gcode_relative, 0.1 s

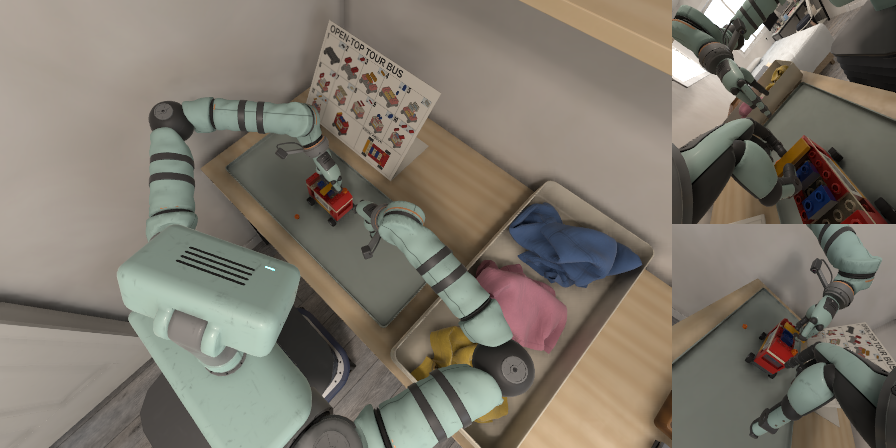R 471 49 162, 0 0 -100, 23 97 0, 53, tips 13 -5 105, 13 84 105, 5 36 62. L 492 194 143, 1 -3 -100, 0 100 -3, 5, tips 15 -26 90, 15 -50 91, 5 -37 53. Base. Camera 227 -146 897, 24 31 -92, 72 -69 -4

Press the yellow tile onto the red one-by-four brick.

T1 G91 G1 X3.4 Y17.6 Z-2.5 A-0.1 B0.1 C2.7 S52.7
T2 G91 G1 X1.2 Y17.5 Z-0.9 A0.0 B0.2 C-0.2 S0.0
